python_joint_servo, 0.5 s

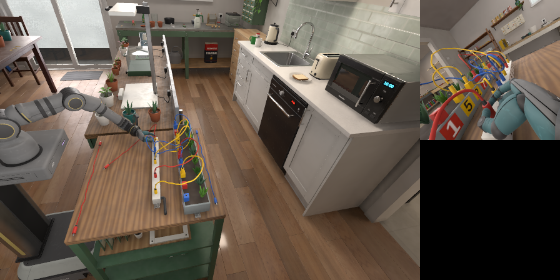R joints -28 76 5 70 79 -77 46, 629 116 853, 97 -12 -22, -11 -99 2, 1, tips 16 29 90, 16 48 92, 6 37 53. Torso joints 563. Base. Camera 665 -833 1595, 22 75 -63, 97 -24 6
arm.servo_j([-0.489, 1.322, 0.086, 1.216, 1.387, -1.338, 0.800])
arm.gripper.move(0.001)
arm.move_thumb(0.016, 0.029, 0.090)
arm.move_index(0.016, 0.048, 0.092)
arm.move_middle(0.006, 0.037, 0.053)
torso.move(0.563)
base.move(0.000, 0.000, 0.000)

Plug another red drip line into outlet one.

arm.servo_j([-0.495, 1.387, 0.088, 1.155, 1.388, -1.336, 0.800])
arm.gripper.move(0.000)
arm.move_thumb(0.018, 0.050, 0.077)
arm.move_index(0.021, 0.026, 0.074)
arm.move_middle(0.006, 0.038, 0.053)
